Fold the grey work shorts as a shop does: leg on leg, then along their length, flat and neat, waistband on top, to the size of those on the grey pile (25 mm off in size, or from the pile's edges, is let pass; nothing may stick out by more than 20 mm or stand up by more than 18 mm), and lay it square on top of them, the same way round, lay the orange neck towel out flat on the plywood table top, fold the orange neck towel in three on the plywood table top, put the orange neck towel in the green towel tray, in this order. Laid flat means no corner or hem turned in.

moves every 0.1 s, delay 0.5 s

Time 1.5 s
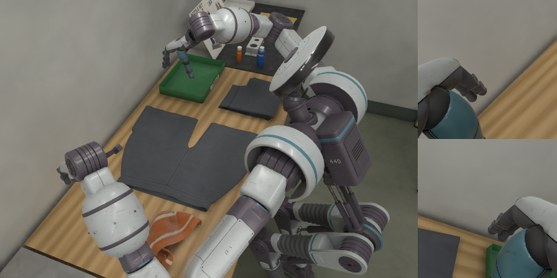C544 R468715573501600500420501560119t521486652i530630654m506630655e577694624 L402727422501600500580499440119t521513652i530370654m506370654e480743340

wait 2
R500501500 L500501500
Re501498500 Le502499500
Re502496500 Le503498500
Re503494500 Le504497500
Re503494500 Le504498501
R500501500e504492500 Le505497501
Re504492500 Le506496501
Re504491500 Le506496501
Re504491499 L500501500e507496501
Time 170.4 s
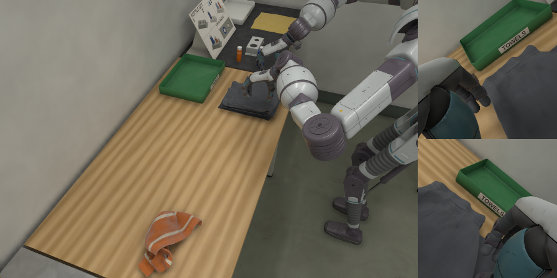C544 R576754631500600500402500518030t522533653i530583654m506584654e682684711 L557754576500600500589500454071t522487653i530396655m506396654e590695448

R510506490500498500500 L510505498500503500500
R510505489500498500500e499502500 L511505498500503500500
R510505489500498499500 L511505498500503499500
R510505489500498499500 L511506498500503499500e501497496
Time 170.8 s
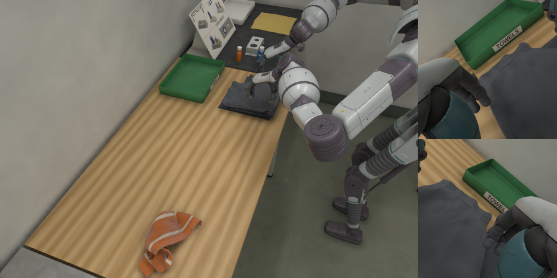C544 R580756628501600500401501516059t521519653i530598654m506598654e682686710 L561756575501600499587499451071t522487653i530396655m506396654e591695446

R510506488500498499500 L510505499500504499500
R510506488500498499500 L510505499500504500500
R510506489500498499500 L511505498500503499500
R509504490500498500500 L511505498500503499500
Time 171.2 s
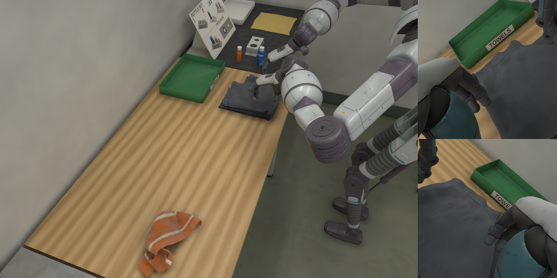C544 R584758623501600500401501513070t521513653i530603654m506603654e682688710 L565758574501600499585499448071t522487653i530396655m506396654e592695445

R508504490499498500500 L510505498499503499500
R508505490499498499500 L509505499499503500500
R508505491500498499500 L508504499500502500500
R507504492500498500500e499500499 L508504499500502500500
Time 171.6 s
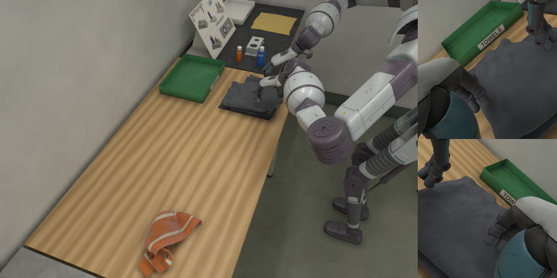C544 R588760619502600500401502510070t521513653i530603654m506603654e681689709 L569760574501600499582498443071t522487653i530396655m506396654e593694443

R506503493 L507504498500502499500
R505503494500499500500 L506503499500502499500
R506504494500499499500 L505503499500502500500
hold
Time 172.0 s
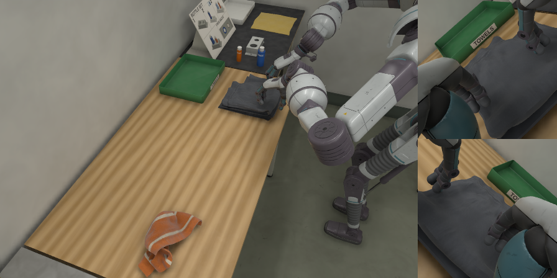C544 R591762615503600500400503508070t521513653i530603654m506603654e682692708 L573762573502600498580497440071t522487653i530396655m506396654e594694442

L501501500
hold
hold
R501503500 L500503500
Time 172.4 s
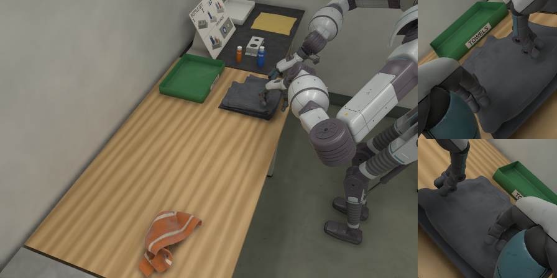C544 R594764612503600500400503506070t521513653i530603654m506603654e681692708 L576763573503600498578497438071t522487653i530396655m506396654e595694441

R502507499 L501506499
R503511499 L502510499
R502511499 L503511499
R502512499 L503512499
R503512499 L503512499
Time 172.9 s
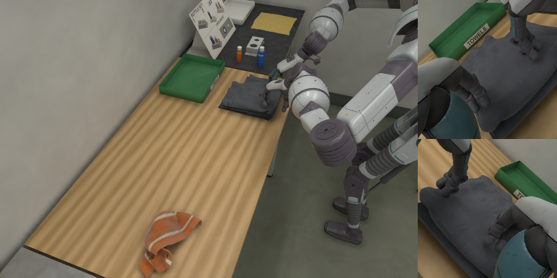C544 R594764611503600500400503505070t521513653i530603654m506603654e681693707 L577764572502600498578497437071t522487653i530396655m506396654e595694441

R503511499 L503511499
R502508500 L502508499
R501505500 L501505499i500501499
hold
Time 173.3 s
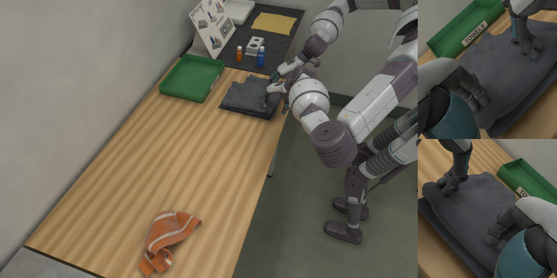C544 R595768611503600500400503505070t521513653i530603654m506603654e682695707 L578768572502600498578497437071t522487653i530396655m506396654e596696441

hold
hold
hold
R500502500 L500502500i501500501
